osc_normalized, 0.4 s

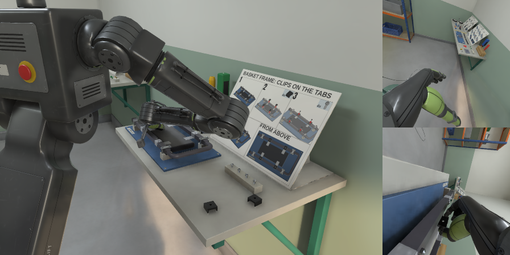R 420 -98 49, 82 -19 -54, 23 97 1, 14, tips 15 27 125, 15 67 126, 7 44 74, -10 40 66, -21 39 60. L 332 481 368, 57 -51 -64, -45 -85 27, 96, tips 15 12 123, 21 -106 124, 4 -106 125, -13 -107 122, -28 -104 102. Base. Camera -515 -598 467, 87 33 -37, 36 -93 0

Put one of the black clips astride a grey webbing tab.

[0.000, 0.000, 0.000, 0.000, 0.000, 0.000, 1.00, 0.006, 0.068, -0.023, 0.012, -0.060, -0.023, 0.000, 0.002, -0.016, 0.000, 0.002, -0.014, -0.001, -0.001, -0.019, 0.000, 0.000, 0.000, 0.000, 0.000, 0.000, -1.00, 0.000, 0.000, 0.000, 0.000, 0.000, 0.000, 0.000, 0.000, 0.000, 0.000, 0.000, 0.000, 0.000, 0.000, 0.000, 0.000, 0.000, 0.000]
